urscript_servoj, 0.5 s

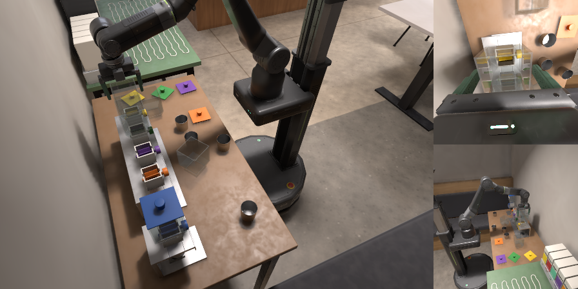R joints -5 44 60 0 77 95, 663 -15 286, -1 0 -100, -100 0 1, 108. Torso joints 475. Base. Camera 652 853 912, -24 -61 -76, -92 39 -1
servoj([-0.0831, 0.7607, 1.0404, -0.0013, 1.3489, 1.6589])
rq_move(5)
set_torso([0.475])
set_base([0.000, 0.000, 0.0000])

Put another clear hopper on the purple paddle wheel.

servoj([-0.0358, 0.6873, 0.9973, 0.0006, 1.4709, 1.6196])
set_base([0.000, 0.000, -0.0002])
